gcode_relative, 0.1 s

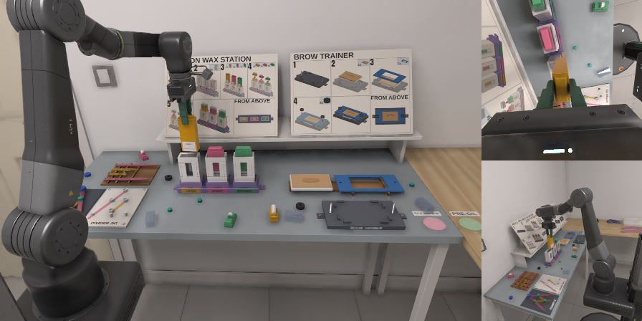R 531 -204 1127, 0 0 -100, -99 14 0, 25. Base. Camera -442 -462 1504, 87 8 -48, 7 -100 -5

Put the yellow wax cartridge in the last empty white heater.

G91 G1 X6.0 Y3.8 Z-5.0 A0.1 B-0.1 C1.9 S0.2
